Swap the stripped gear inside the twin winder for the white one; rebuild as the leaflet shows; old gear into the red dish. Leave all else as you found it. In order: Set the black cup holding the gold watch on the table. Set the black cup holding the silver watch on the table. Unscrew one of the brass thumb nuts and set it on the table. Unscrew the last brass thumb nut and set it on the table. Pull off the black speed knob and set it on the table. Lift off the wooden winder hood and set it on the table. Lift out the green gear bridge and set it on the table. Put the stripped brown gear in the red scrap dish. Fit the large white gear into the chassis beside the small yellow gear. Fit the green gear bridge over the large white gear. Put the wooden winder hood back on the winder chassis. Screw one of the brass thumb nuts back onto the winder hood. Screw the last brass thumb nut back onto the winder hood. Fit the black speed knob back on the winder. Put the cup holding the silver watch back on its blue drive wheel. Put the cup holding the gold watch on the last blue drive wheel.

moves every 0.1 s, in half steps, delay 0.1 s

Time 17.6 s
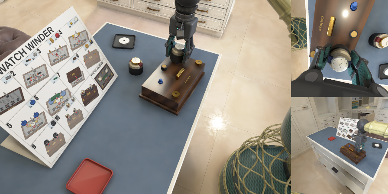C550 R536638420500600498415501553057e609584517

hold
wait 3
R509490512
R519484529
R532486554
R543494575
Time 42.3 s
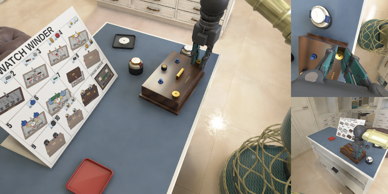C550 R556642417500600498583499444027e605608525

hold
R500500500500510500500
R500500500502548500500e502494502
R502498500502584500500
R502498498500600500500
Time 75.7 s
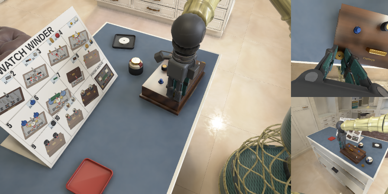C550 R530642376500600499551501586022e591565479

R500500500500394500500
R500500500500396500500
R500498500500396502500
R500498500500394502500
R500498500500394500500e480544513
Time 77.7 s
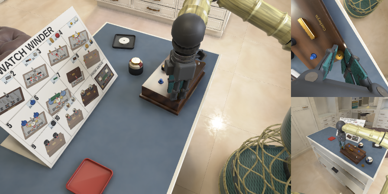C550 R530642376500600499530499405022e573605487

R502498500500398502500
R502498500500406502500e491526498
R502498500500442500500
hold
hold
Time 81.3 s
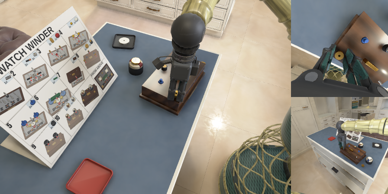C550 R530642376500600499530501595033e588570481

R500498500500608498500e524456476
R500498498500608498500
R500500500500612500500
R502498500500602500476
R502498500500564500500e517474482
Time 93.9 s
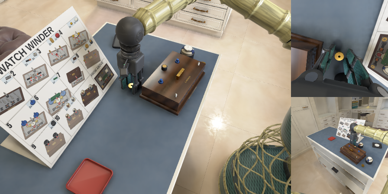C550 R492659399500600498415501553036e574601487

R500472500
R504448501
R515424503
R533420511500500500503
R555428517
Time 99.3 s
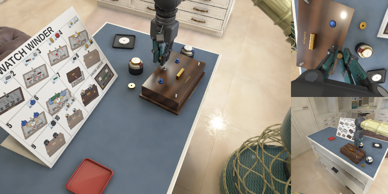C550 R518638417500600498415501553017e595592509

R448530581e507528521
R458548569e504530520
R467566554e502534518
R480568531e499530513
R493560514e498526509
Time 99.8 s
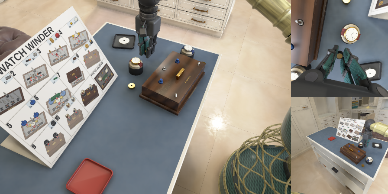C550 R506648437500600498415501553017e597601515

R498542502
R500526500
R502512498
hold
hold
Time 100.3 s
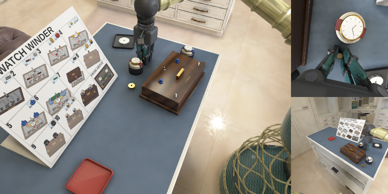C550 R504659439499600498415500553017e596605517

hold
R500502500500500500517
hold
hold
hold
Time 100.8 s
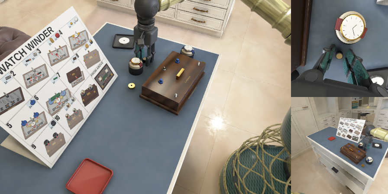C550 R504659439499600498415500553035e597606517

R502488498
R500470498
R506446490
R518428478
R533424462502500500497
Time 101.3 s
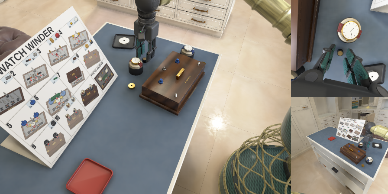C550 R506651437499600498415500553035e597603516

R547438443
R556454430
R561466425e497480486
R561476425
R563482425
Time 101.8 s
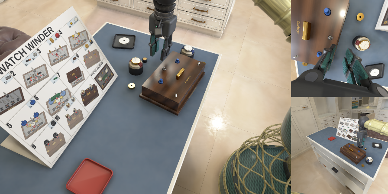C550 R520637420499600499415500553032e597594513

R563484425
R560488428
R547498443
R529506465498500498500
R515508482
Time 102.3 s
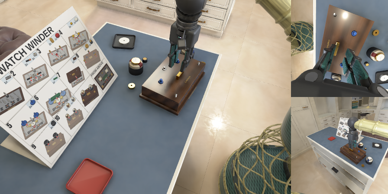C550 R535634403499600499415500553032e596587507

R507506492
R501504496
R500502498
R500502500
hold
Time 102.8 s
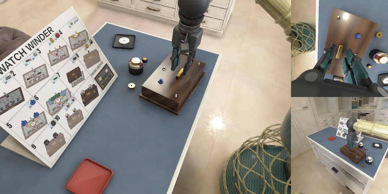C550 R536635401500600498415501553032e595587506

hold
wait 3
R500512500500500500496
R500526500
R500532500
R502530498
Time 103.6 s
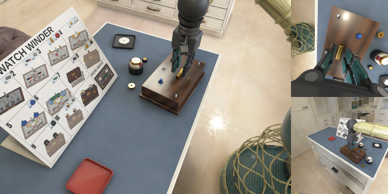C550 R536638401500600498415501553028e595588507

R502518498e494512501
Re496508501
R500500500
R502500500500500500472
hold
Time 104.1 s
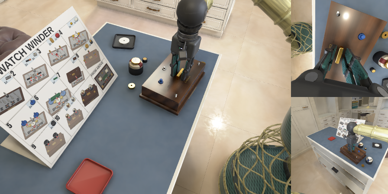C550 R536642401500600498415501553028e594591507

hold
hold
hold
hold
R500480498
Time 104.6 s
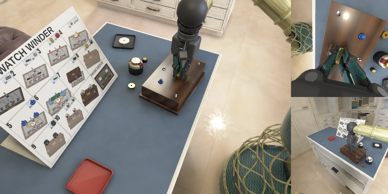C550 R536643401500600498415501553012e594591507

R500458498
R500440498
R500434498
R492436490500506502500
R482446475500516500500
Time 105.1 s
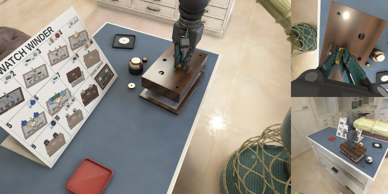C550 R536630401500600498416501554012e595586506

R467466452502540500500e474470446
R453484435502562500500
R445492424500570500500
R444492420500570502500
R444492420500570502500
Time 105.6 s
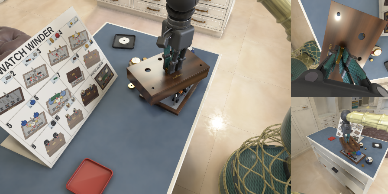C550 R524623385501600499451502587012e589577490

R444492422500570502500
R449494427498572502500
R453500435499572504500e479482425
R459506445500570502500
R463512451500568500500
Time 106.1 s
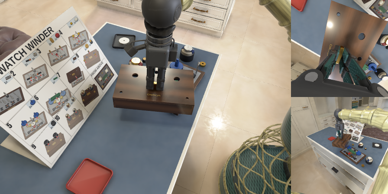C550 R510622365500600498518502598012e581569465

R462522449500554502500
R464536447500538502500
R467562454500520502500
R475580469
R488574484
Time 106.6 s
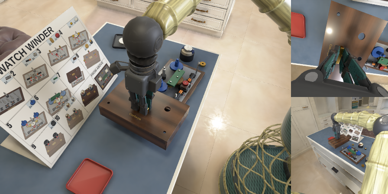C550 R500634352500600499554501584012e575570448

R499558496
R502538500
R500524500
R500512500
R502502502
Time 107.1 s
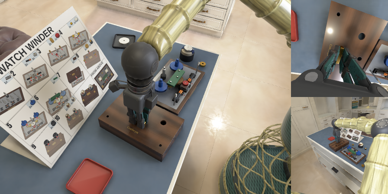C550 R499646351499600499553502585012e571575447

hold
hold
R500504500500500500516
hold
hold
hold
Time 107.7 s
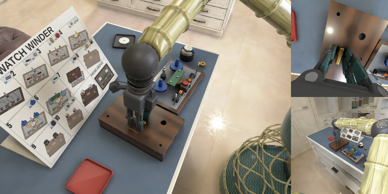C550 R499647351499600499553501585028e571575447

R502494500
R502476500
R503460503500498500519
R515456521500482500500
R528464543500464500500
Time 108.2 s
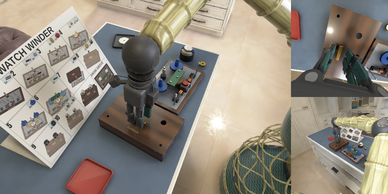C550 R500641352499600499551502586042e572574447

R541476567500446500500
R552488577500430500500
R555494584500424498500
R556494586502424498500
R556494586502426500500e530528598
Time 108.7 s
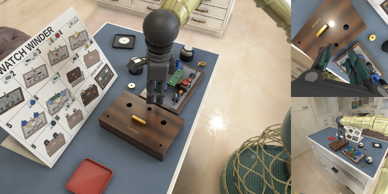C550 R513636372499600498494502600047e579574470

R557494584502424500500
R556496586502424498500
R555496582502426498500
R546498568502430498500
R536500552500436498500
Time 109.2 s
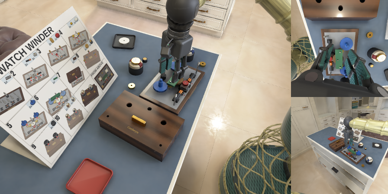C550 R528635395499600498430500571047e590582496

R525506538502462498500
R518510527502488498500
R511510514e505514515
R503508505
hold
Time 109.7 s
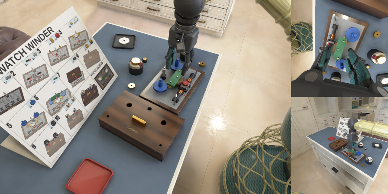C550 R534636403500600498415501553047e595587506

R500502500
hold
hold
hold
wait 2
R502520500500500502496
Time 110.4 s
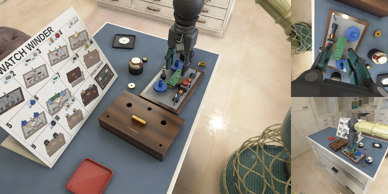C550 R533637403500600499415501553047e595588506

R502542498
R500552498
R500546500
R502526500
R502506500
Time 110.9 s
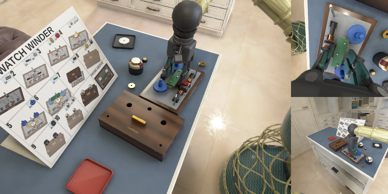C550 R534648403499600499415500553043e594591507

hold
R500500500500498500473
hold
hold
hold
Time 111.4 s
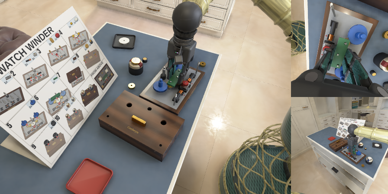C550 R534648403499600499415500552029e594591508

hold
R500500498500500500500
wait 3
R500482500
R499464504
R495446524
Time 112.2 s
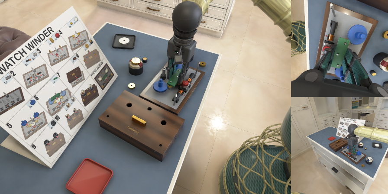C550 R534647403500600498415501552029e594591508

R490440549e527492523
R486456577e535508539
R484482596500502500500e542520550
R482500604e544526552
R484508604e541528548
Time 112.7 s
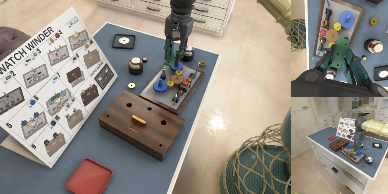C550 R531635419499600498415500553029e602591516

R483520602e541532546
R484534598502502500500e538534543
R486554587e531540538
R488568568
R492572541
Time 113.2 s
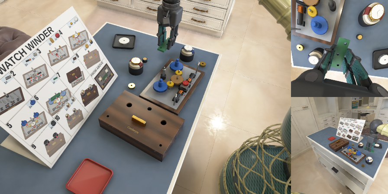C550 R526643446499600498416501554029e613601529

R498566519
R501548504
R500528500
R500512498
hold
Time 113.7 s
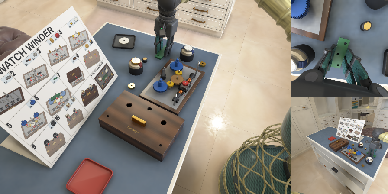C550 R525659452499600499416500554029e615607532

hold
R502504498500500498514
hold
hold
R500498500
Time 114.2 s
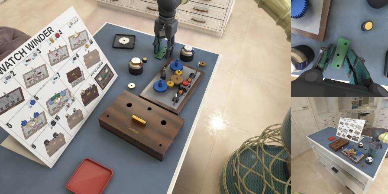C550 R525659452500600499416501554043e615607532

R500488500
R500470498
R501448485
R505428466
R506426445499508504511e483470477
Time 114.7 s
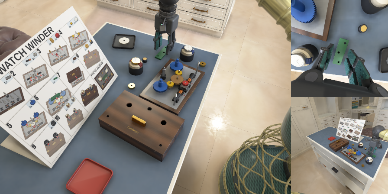C550 R525651451500600498416501554043e615605531

R508438425494524510500
R510454414490534510500
R512462405488540513500
R511470401488540513500
R513474401488536513500
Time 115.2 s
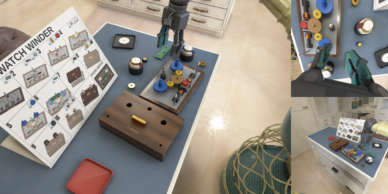C550 R528637428489599493433498575054e611595525

R512480403488538513500e479470468
R512486405487542515500e478470466
R509496418488534511500e479474468
R508510441493516506500
R504518464
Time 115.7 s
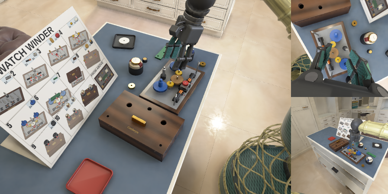C550 R531633404476596489462501592054e605586515

R502514483
R501508496
R500506500500500500500
hold
hold
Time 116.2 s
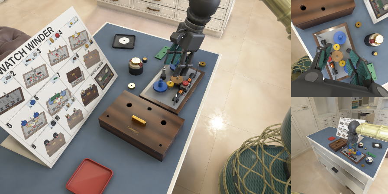C550 R531636401476596489462501592054e603586513

hold
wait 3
R502516500
R502534500
R500546500
R500550498
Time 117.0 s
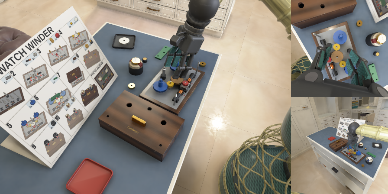C550 R531640401476596489462501592054e602587513

R500538500
R502520500
R502508500
R500504498
R500502498
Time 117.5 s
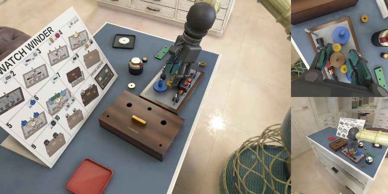C550 R531648401476596489462501592054e601590514

hold
R502500500500500500478
hold
hold
hold
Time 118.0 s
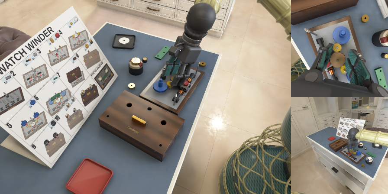C550 R532649401476596489462501592046e601590514

hold
hold
R500484500
R498466498e502494498
R494446493
R486440483
